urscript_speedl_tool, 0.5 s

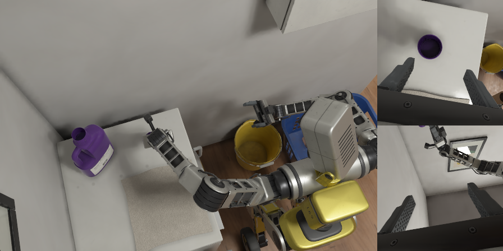R 241 1434 674, -72 -60 -36, 33 16 -93, 89. L -143 1360 536, -9 93 37, 97 0 23, 84. Camera 1475, -2 92 40, 100 2 0

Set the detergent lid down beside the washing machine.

halt
